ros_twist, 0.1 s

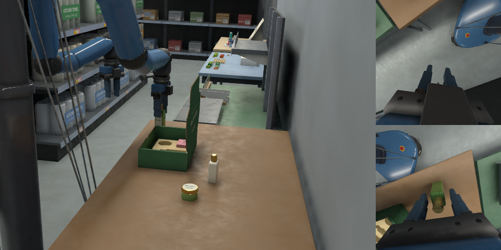R 492 106 74, 0 0 -100, 83 55 0, 54. L 376 302 119, 0 -2 -100, -100 -8 0, 31. Base. Camera -457 -1287 573, 59 75 -31, 79 -61 4

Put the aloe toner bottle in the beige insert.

right_twist: {linear: {x: -0.001, y: -0.004, z: 0.064}, angular: {x: 0.00, y: 0.00, z: 0.00}}
right_gripper: {position: 0.054}
left_twist: {linear: {x: 0.000, y: 0.000, z: 0.000}, angular: {x: 0.00, y: 0.00, z: 0.00}}
left_gripper: {position: 0.031}
cmd_vel: {linear: {x: 0.000, y: 0.000}, angular: {z: 0.00}}
